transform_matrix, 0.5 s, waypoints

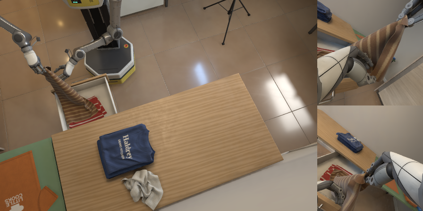R 623 -273 1077, 25 9 -97, 91 33 26, 0, tips 17 39 135, 26 55 136, 6 53 136, -11 51 132. L 563 -264 907, 12 -94 -31, -99 -12 0, 32, tips 15 -27 134, 25 -75 135, 6 -75 136, -11 -75 131. Base. Camera 1407 430 2459, -33 3 -94, 8 100 0
right matrix: -0.340 0.907 0.247 0.623 0.940 0.329 0.087 -0.273 -0.002 0.262 -0.965 1.077; gripper: 0.000; thumb: 0.017 0.039 0.135; index: 0.026 0.055 0.136; middle: 0.006 0.053 0.136; ring: -0.011 0.051 0.132
left matrix: 0.034 -0.993 0.115 0.563 -0.308 -0.120 -0.944 -0.264 0.951 -0.003 -0.310 0.907; gripper: 0.032; thumb: 0.015 -0.027 0.134; index: 0.025 -0.075 0.135; middle: 0.006 -0.075 0.136; ring: -0.011 -0.075 0.131
base: 0.000 0.000 0.000

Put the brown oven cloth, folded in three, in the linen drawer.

right matrix: -0.341 0.907 0.246 0.623 0.940 0.330 0.087 -0.273 -0.002 0.261 -0.965 1.078; thumb: 0.019 0.064 0.125; index: 0.022 0.042 0.131; middle: 0.006 0.045 0.132
left matrix: 0.034 -0.993 0.116 0.564 -0.308 -0.121 -0.944 -0.269 0.951 -0.003 -0.310 0.906; thumb: 0.015 -0.026 0.134
